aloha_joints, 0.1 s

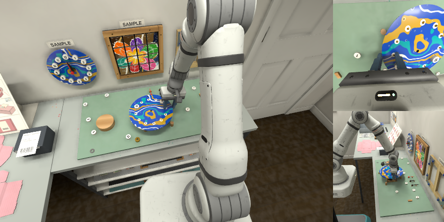R joints -4 30 120 19 31 -19, 505 68 99, -2 17 -99, -12 98 17, 36. Torso joints 525. Base. Head -7 53. Camera -2 142 747, 59 -7 -80, -12 -99 0
[-0.067, 0.526, 2.099, 0.330, 0.545, -0.337, 0.33, 0.525, 0.000, 0.000, 0.000, -0.118, 0.930]

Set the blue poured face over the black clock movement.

[-0.019, 0.521, 2.115, 0.343, 0.550, -0.388, 0.00, 0.525, 0.000, 0.000, 0.000, -0.117, 0.929]
